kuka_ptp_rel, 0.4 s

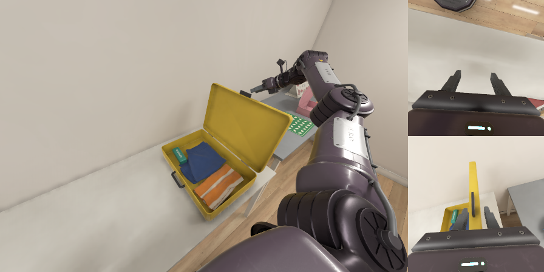R joints 117 71 -107 28 -65 40 -115, 566 -708 512, 81 17 -56, 2 -97 -26, 38. L joints 55 84 -81 134 -63 -32 140, 345 298 206, 26 4 -96, -14 99 0, 70. Torso joints 865. Base. Head -35 40. Camera 124 -51 806, 63 -44 -64, -57 -82 0

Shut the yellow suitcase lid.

R: PTP_REL {A1 -1.08, A2 1.57, A3 2.63, A4 3.55, A5 0.99, A6 -2.79, A7 1.09}
R: GRIP(29.6)
